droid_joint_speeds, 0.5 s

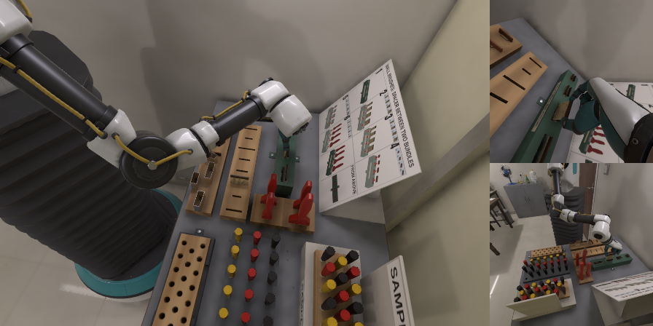R joints 14 36 79 55 -63 -48, 494 -437 88, 9 -12 -99, 82 57 0, 25, tips 15 20 124, 16 74 125, 7 45 62, -10 42 56, -22 42 51. Torso joints 450. Base. Camera 14 -706 704, 43 39 -81, 70 -71 3

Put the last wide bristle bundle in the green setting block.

[0.02, -0.05, -0.13, -0.01, 0.06, -0.10, 0.90, 0.000, 0.000, 0.000, 0.000, 0.000, 0.000, 0.000, 0.000, 0.000, 0.000, 0.000, 0.000, 0.000, 0.000, 0.000, 0.000, 0.000, 0.000, 0.000]
